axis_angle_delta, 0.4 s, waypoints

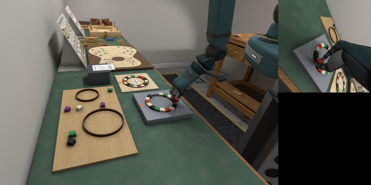R 388 139 59, 20 -23 -95, 70 72 -3, 5, tips 15 31 125, 16 59 126, 7 44 65. Base. Camera 376 766 429, 23 -83 -51, -95 -31 6

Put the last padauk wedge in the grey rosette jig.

position: 0.1 -0.2 -0.1; rotation: 0.34 -0.06 -0.94 1.1; gripper: 0.0; thumb: 0.1 0.9 -0.3; index: 0.2 -0.9 -0.3; middle: 0.0 0.0 0.1
base: 0.0 0.0 0.0
